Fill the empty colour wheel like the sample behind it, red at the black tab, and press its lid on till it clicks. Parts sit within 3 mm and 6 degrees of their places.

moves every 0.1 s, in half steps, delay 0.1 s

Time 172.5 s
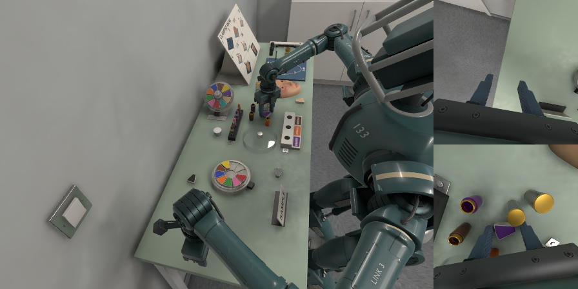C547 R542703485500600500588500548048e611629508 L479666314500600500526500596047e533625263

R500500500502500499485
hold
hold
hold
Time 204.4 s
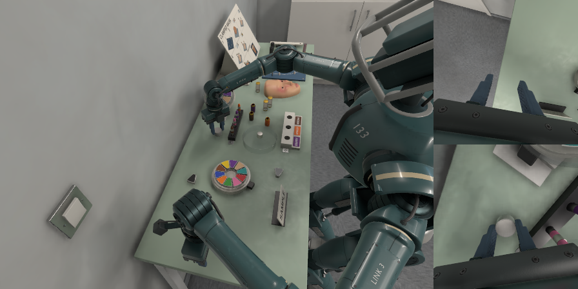C547 R485701458500600499587501549035e556633480 L479666314500600500526500596047e533625263

R500450497
R501422489
R504406476502498499500
R510410446502490499500
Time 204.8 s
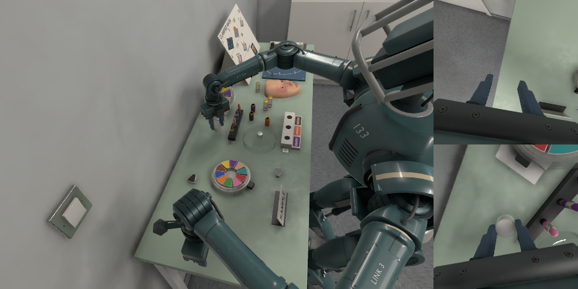C547 R485691457499600499587501549035e556628481 L479666314500600500526500596047e533625263

R515426415502482496500
R522456394503474495500e477466462
R524484384505470493500
R524498382505468493500
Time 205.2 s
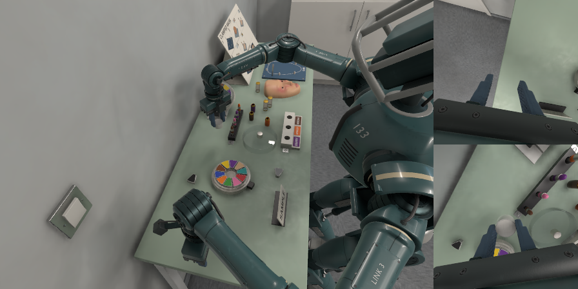C547 R488675440502600502580498560035e554619476 L479666314500600500526500596047e533625263

R523500380505468493500
R524506382505468493500
R524514384503468495500
R521538403503474497500
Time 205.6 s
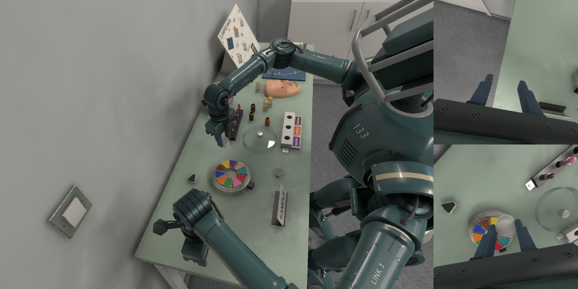C547 R494675414506600507563491577035e546618462 L479666314500600500526500596047e533625263

R514558426503482497500
R508562460
R503552487
R500528500498500501500
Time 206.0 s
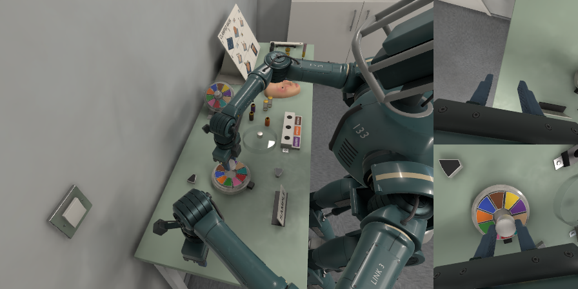C547 R498686397507599511551487585035e541623450 L479666314500600500526500596047e533625263

R500510500
hold
hold
hold
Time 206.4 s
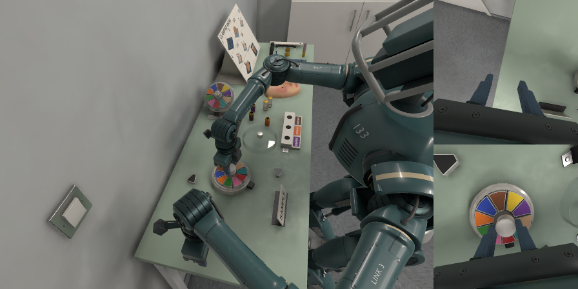C547 R498690397506599510551488585035e541625450 L479666314500600500526500596047e533625263

R500502500
R499506498
R499510498
R500510500
R500510500
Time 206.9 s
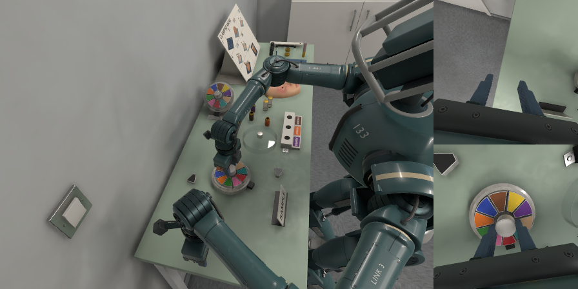C547 R497692397506599510551488585035e541626450 L479666314500600500526500596047e533625263

R500510500
R500510500
R500510500
R499506498
